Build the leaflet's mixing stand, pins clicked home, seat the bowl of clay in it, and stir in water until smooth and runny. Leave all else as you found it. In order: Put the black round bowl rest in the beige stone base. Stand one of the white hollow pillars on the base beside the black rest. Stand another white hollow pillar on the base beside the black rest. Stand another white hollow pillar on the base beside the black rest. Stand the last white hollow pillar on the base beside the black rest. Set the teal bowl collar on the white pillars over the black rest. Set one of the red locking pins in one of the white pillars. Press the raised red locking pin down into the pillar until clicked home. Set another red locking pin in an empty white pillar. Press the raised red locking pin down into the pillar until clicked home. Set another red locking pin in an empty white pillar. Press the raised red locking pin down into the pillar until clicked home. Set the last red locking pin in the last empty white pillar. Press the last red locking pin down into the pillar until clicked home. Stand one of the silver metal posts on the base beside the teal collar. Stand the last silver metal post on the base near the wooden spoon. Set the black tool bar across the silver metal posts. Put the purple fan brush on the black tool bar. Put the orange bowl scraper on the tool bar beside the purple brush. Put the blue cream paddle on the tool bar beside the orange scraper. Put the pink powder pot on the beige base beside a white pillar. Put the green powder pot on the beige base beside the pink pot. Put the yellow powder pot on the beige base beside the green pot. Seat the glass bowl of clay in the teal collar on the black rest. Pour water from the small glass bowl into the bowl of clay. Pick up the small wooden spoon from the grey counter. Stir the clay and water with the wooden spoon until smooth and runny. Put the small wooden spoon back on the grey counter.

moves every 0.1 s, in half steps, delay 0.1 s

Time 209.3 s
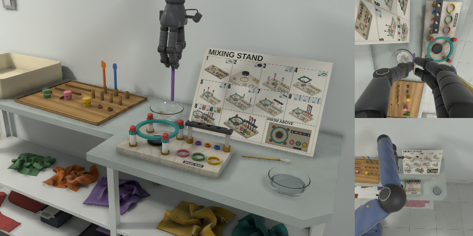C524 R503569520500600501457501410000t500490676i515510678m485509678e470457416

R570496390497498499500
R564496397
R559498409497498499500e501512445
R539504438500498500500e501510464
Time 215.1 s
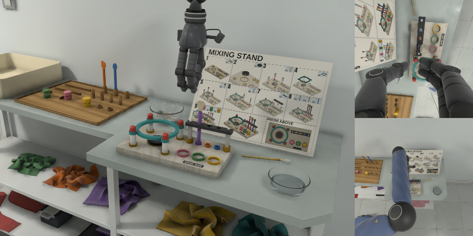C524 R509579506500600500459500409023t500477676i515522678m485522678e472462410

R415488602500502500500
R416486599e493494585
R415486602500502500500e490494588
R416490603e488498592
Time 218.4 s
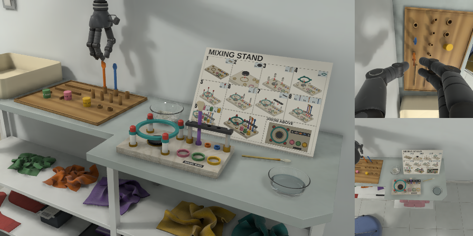C524 R424586612500600500452500412023t500477676i515522678m485522678e435467508

R496520500
R496532500
R496538500
R497532499
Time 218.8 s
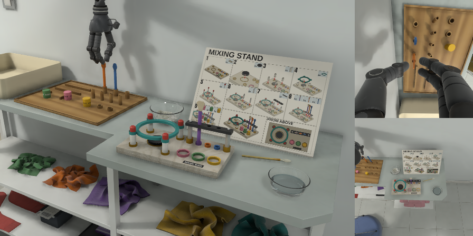C524 R424592612500600500452500412023t500477676i515522678m485522678e435471509

R497518499
hold
hold
hold
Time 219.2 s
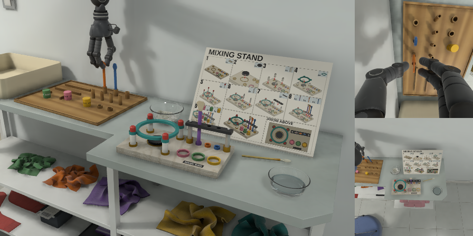C524 R424595612500600500452500412023t500477676i515522678m485522678e435472509

Rt500504500i500496500m500495500
hold
R497498499t500504500i500496500m500495500
Rt500504500i500496500m500495500
Rt500504500i500496500m500495500
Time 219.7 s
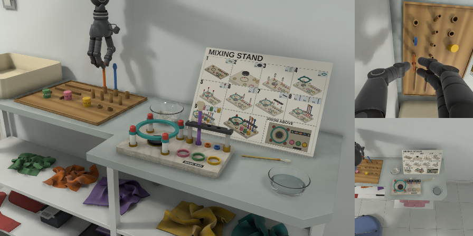C524 R424595612500600500452500412014t500481676i515518678m485517678e435472509

Rt500504500i500496500m500495500
Rt500504500i500496500m500495500
Rt500504500i500496500m500495500
Rt500504500i500496500m500495500
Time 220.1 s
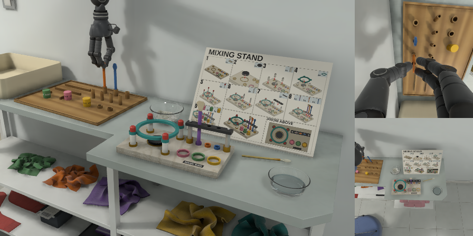C524 R424595612500600500452500412004t500486676i515513678m485511678e435472509

Rt500504500i500495500m500496500
Rt500499500i500499500m500499500
Rt500504498i500497498m500496498
Rt500508496i500494497m500493497
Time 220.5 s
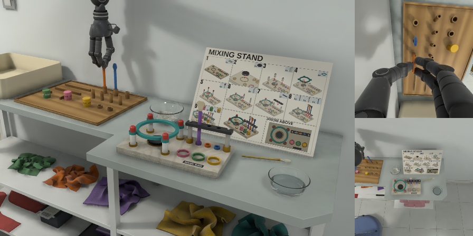C524 R424595612500600500452500412001t500487677i515511678m485509679e435472509

Rt500512495i500492497m500491496
R497486499i500493497
R497466499i500493497
R502444495i500492497
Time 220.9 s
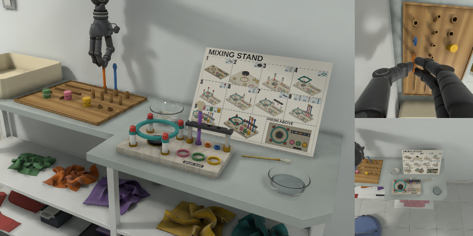C524 R424593612500600500452500412000t500489676i515510678m485508678e435472509

R509430487
R528432465
R554444435500498500500
R573458411e553466420
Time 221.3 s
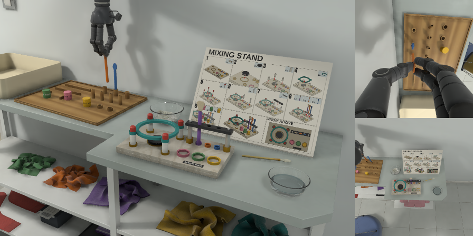C524 R430580605501600500452501412000t500489676i515510678m485508678e440462499

R582460402498498501500e554464408
R580460401498498501500e551470410
R580458401e548474409
R580460401498498501500e543476407
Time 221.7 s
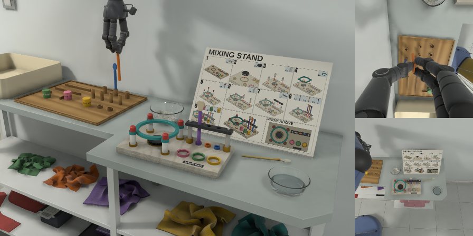C524 R448572584500600501453501412000t500489676i515510678m485508678e452454478

R580460403e536476408
R580462403
R582464402497498499500
R581466400
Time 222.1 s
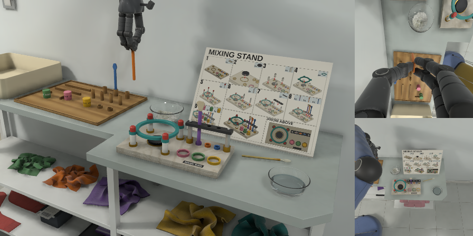C524 R463565566500600501454500411000t500489676i515510678m485508678e457450462

R581468400e524486409
R581470398500498500500e520486411
R581472400e516490415
R583476399e513494419
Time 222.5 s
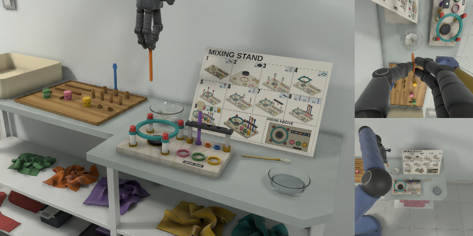C524 R483559542500600501456501410000t500489676i515510678m485508678e463446437

R581476400497498499500
R581478400
R582482398
R582482398500498500500
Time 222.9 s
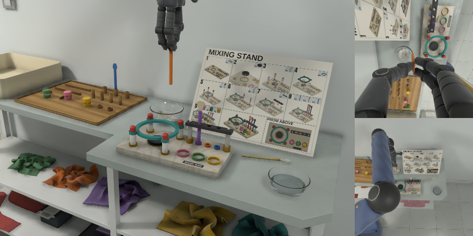C524 R501555521500600500457500410000t500489676i515510678m485508678e465445419

R583482399e503502437
R583484399499498498500e501502446
R583484399497498499500e499504452
R575500405e505516458
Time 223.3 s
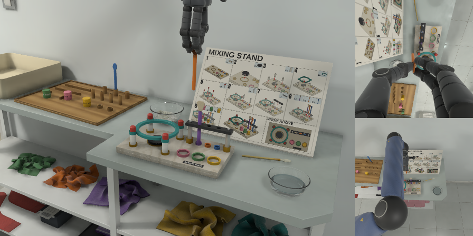C524 R519552500499600501458500409000t500489676i515510678m485508678e465445405

R565522421e510526469
R543552447499498498500e514534482
R520574473
R503576492
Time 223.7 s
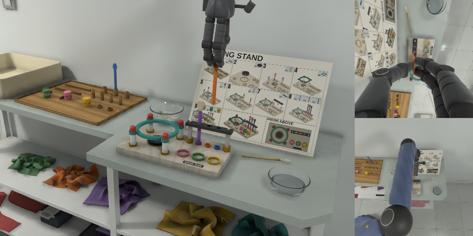C524 R529562487499600500459500409000t500489676i515510678m485508678e467451400

R496560500
R496534500
R496512500
hold
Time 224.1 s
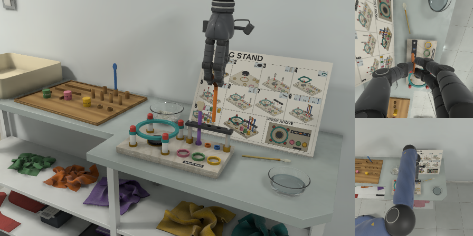C524 R530571487500600500459500409000t500489676i515510678m485508678e469456399

hold
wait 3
R496496502
hold
hold
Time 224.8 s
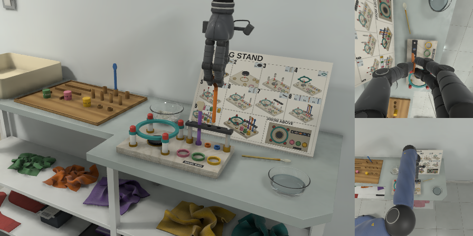C524 R530571488500600500459500409000t500489676i515510678m485508678e469456400

hold
R492498502496500502500
R487500506493500503500
R485500509493500503500
R486500507495500503500
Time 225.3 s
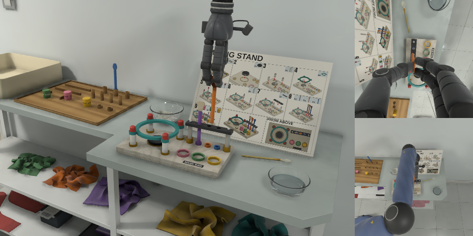C524 R528572489498600497459496409000t500489676i515510678m485508678e469455404

R489502501496502502500
R495506498
R497508499
R498506501
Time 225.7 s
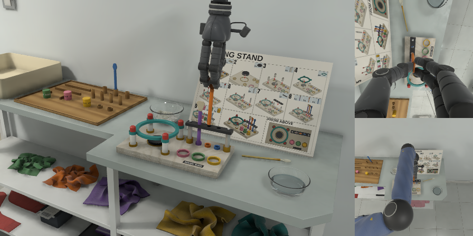C524 R527573488497600495458494409000t500489676i515510678m485508678e470456405

R496506502
R496508502
R496508500
R496508500
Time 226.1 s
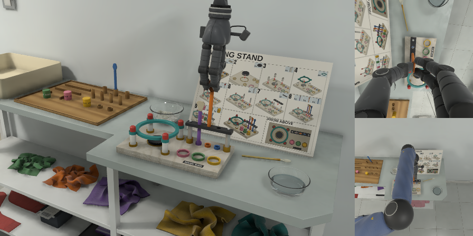C524 R527576489497600495458494409000t500489676i515510678m485508678e470457406

hold
hold
R497496499
hold
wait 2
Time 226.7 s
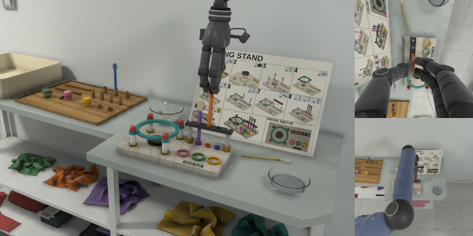C524 R527577489497600495458494409000t500489676i515510678m485508678e470458405

R496512500
R496528500
R497540499
R498538501
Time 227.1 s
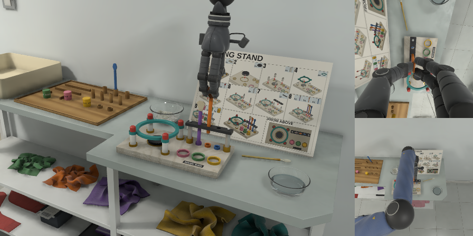C524 R527582489497600495458494409000t500489676i515510678m485508678e471460406

R496534500e512538503
R496524500e513540499
R497518499
R498510501
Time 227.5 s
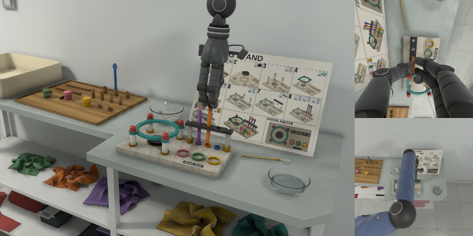C524 R527589488497600495458494409000t500489676i515510678m485508678e473466405

R496508502
R496508500
R496510500
R497510499
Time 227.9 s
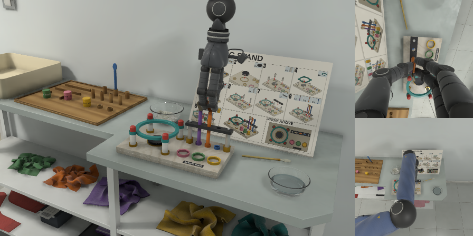C524 R527591489497600495458494409000t500489676i515510678m485508678e474468405

R497506499
hold
hold
hold
Rt500505498i500496499m500495498
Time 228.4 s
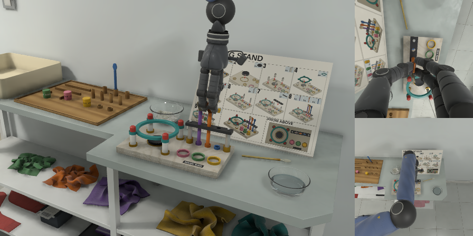C524 R527592489497600495458495409000t500489676i515510678m485508678e474468406

Rt500499500i500499500m500499500
Rt500498500i500502500m500502500
Rt500497500i500503500m500503500
Rt500497500i500504500m500504500
Rt500492500i500508500m500510500
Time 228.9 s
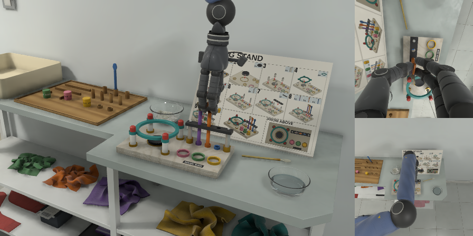C524 R527593489497600495458494409003t500486676i515512678m485510678e474468406

Rt500492500i500509500m500511500
Rt500493500
hold
hold
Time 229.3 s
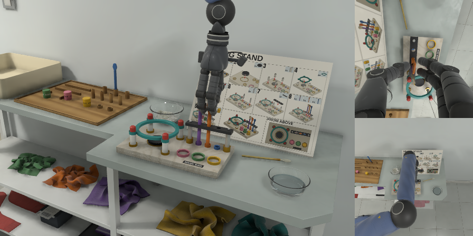C524 R527592488497600495458494409021t500478676i515521678m485521678e474468405

R496486502
R496468502
R492448506
R483436517
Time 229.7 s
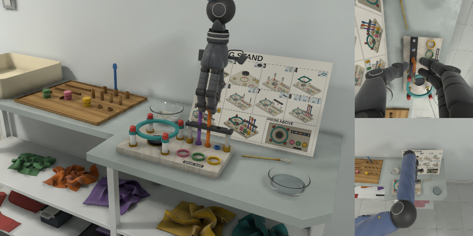C524 R527589489497600495458494409023t500477676i515522678m485522678e473466405

R466442540
R444462570e495482546
R428482591500502500500e497490561
R421488601e497496565
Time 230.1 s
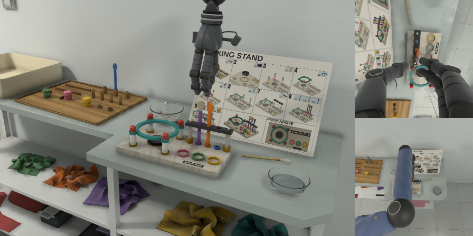C524 R521579497497600496458495409023t500477676i515522678m485522678e472462409

R419488600502502499500e497498565
R420488599
R420486599502502499500
R420490599502502499500
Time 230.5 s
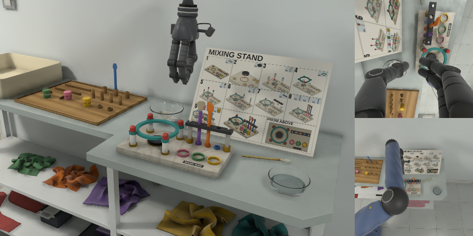C524 R503577520498600496457495410023t500477676i515522678m485522678e471459426

R419492600502502499500e488500578
R419494600
R419494600502502499500
R419498600
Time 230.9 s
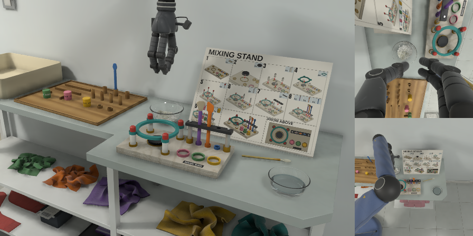C524 R487576541499600496456496410023t500477676i515522678m485522678e468459443

R420502599503502501500e479512587
R420504599503502501500e475512589
R420506599504502498500e473514588
R419508600e468518592
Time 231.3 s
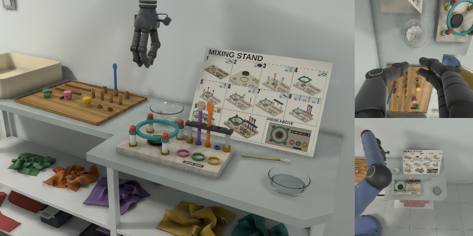C524 R473577559499600497454497411023t500477676i515522678m485522678e464460457

R420510599e464522594
R422510598502502499500e462524593
R420512599e455522594
R420514597504502498500
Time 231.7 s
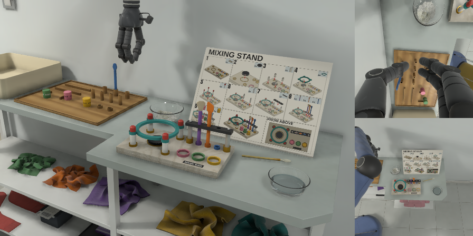C524 R457579580499600498453498411023t500477676i515522678m485522678e456463476

R423512595
R430510586502502499500
R445512566502502499500
R468518539
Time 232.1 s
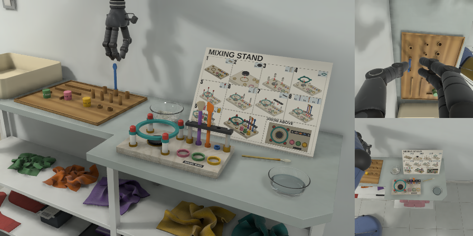C524 R440583602500600499452499412023t500477676i515522678m485522678e444468498

R485516516
R493508503
hold
hold
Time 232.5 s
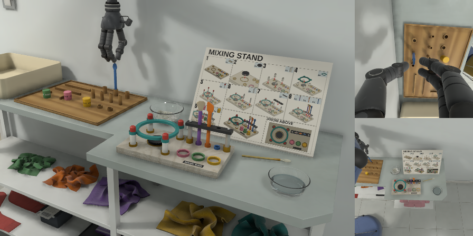C524 R438586605500600499452500412023t500477676i515522678m485522678e443470500

hold
hold
hold
R497500499
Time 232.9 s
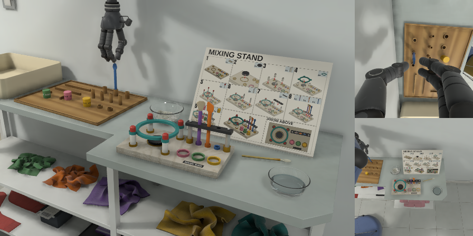C524 R437586605500600500452500412023t500477676i515522678m485522678e443470500

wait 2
R496496500
hold
R497500499
R501508497
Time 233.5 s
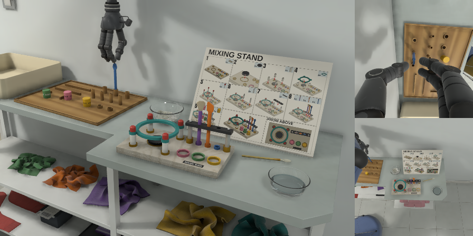C524 R437586605500600500452500412023t500477676i515522678m485522678e443470500

R501522497
R499532498
R496534500
R496530500
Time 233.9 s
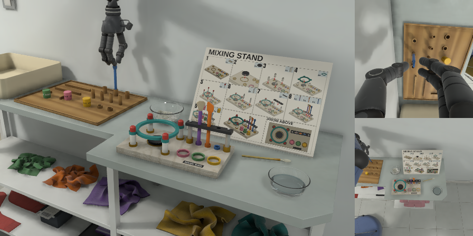C524 R438590605500600500452500412023t500477676i515522678m485522678e443473500

R496518500
hold
hold
hold
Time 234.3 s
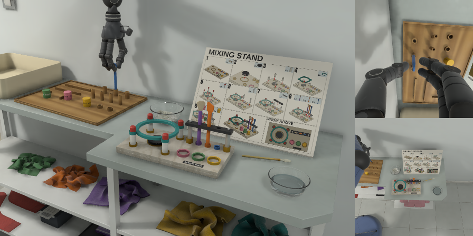C524 R438595605500600500452500412023t500477676i515522678m485522678e444476501

Rt500503500i500496500m500496500
Rt500504500m500495500
R497498499i500496500m500495500
Rt500504500i500495500m500495500
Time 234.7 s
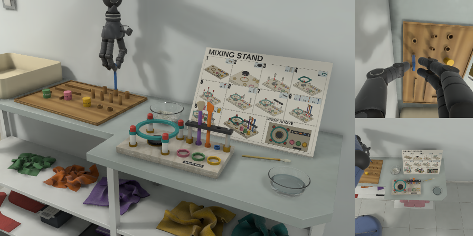C524 R438595605500600500452500412017t500480676i515519678m485518678e444476501

Rt500504500m500495500
Ri500495500m500495500
Rt500504501i500495500m500495500
Rt500504501i500495500m500495500
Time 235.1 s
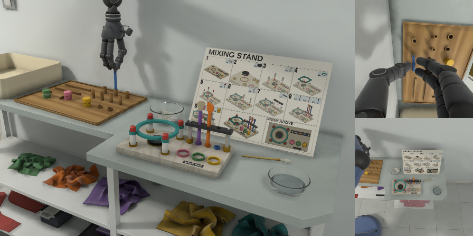C524 R438595605500600500452500412006t500484676i515513678m485512678e444476500

Rt500504500i500495500m500495500
Rt500501500i500495500m500496500
Rt500503498i500498499m500498499
Rt500508496i500496497m500495497
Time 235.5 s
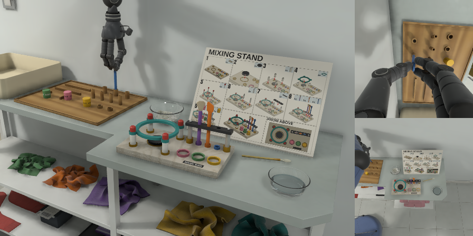C524 R438595605500600500452500412002t500485677i515510679m485509679e444476500

Rt500513494i500494496m500493496
Ri500492496m500492496
R497492499t500506498i500496499m500495498
R497476499
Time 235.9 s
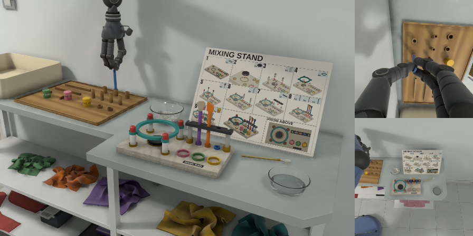C524 R438595605500600500452500412000t500489675i515508677m485508677e444476500

R497456499
R502438495e494462492
R511430482
R535436453
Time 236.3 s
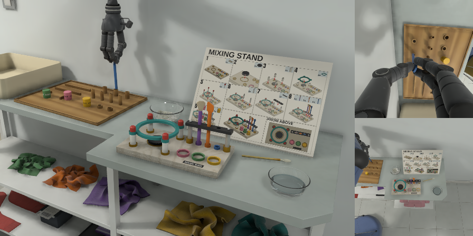C524 R439584603500600500452500412000t500489676i515509677m485508677e444468497

R560452426500498500500
R576460407t500507497i500496498m500494497
R577462405t500506498m500494498
R576458403498498501500
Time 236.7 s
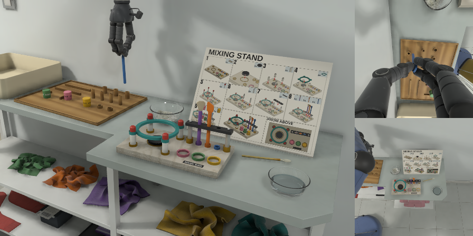C524 R451576588500600501453501412000t500489676i515508677m485508677e451463484

R572460404t500507497i500496498e531466415
R575458405t500506497e516446420
R575460405497498499500t500506498i500496499e514450421
R577462405e518468416
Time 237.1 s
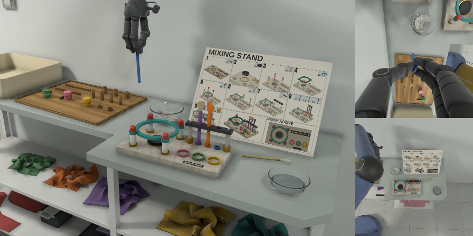C524 R468568568500600500454500411000t500489676i515508677m485508678e458454464

R578466402500498500500e522482415
R580468401500498500500m500493497
R578468402i500495498
R576470403497498499500
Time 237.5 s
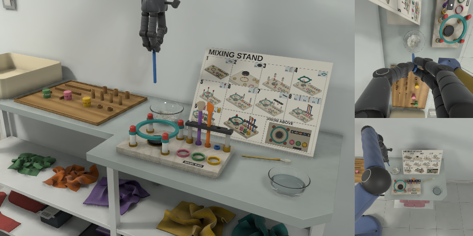C524 R487561545500600501455501411000t500489676i515509677m485508678e463447440

R576472403e509492430
R577474405498498501500t500508497m500492497e508494432
R577478400t500507497m500493497e508498432
R579480399499498498500e507500435
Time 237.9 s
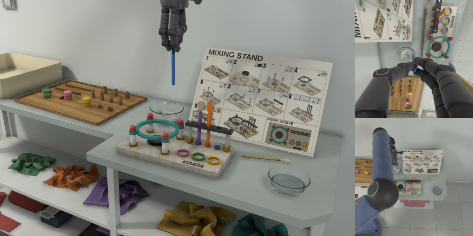C524 R501556527500600500456500410000t500489676i515508677m485508678e465446428

R579482399499498498500e504502438
R580480401e503504446
R578482402497498499500e504508452
R578484402e504508456
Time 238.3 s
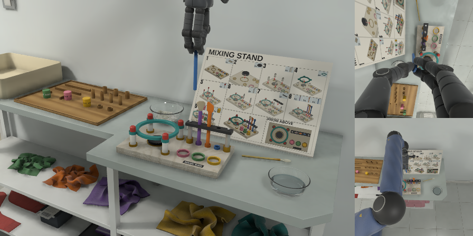C524 R518553506500600501457500410000t500489676i515508677m485508678e465445413

R574490404499498498500t500507497i500494498m500492497
R563514418t500509496m500491496
R547540436t500507497m500492497
R526566466i500495498
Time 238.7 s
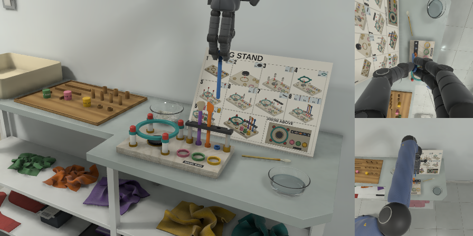C524 R533554487500600501459501409000t500489676i515508678m485508678e466447402

R509578487t500506497i500496498m500493497
R499566498t500507497i500495498
R496544500t500508496m500492496
R494520501t500509496i500494497m500491496
